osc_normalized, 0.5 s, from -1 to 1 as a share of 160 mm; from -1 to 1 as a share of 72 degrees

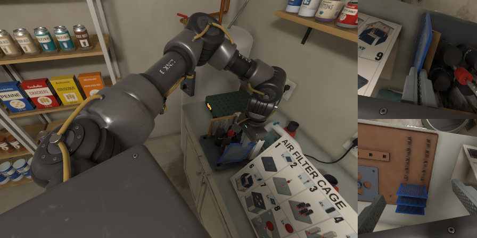R 344 -390 1239, 0 0 -100, 0 100 0, 110. L 566 256 1048, 1 0 -100, 35 94 0, 3. Base. Head 54 43. Camera 98 67 1586, 43 59 -68, 81 -59 0

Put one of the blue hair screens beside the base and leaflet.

[0.000, 0.000, 0.000, 0.000, 0.000, 0.000, -1.00, 0.000, 0.000, 0.000, 0.000, 0.000, 0.000, 0.67, 0.000, 0.000, 0.000, 0.000, 0.000]
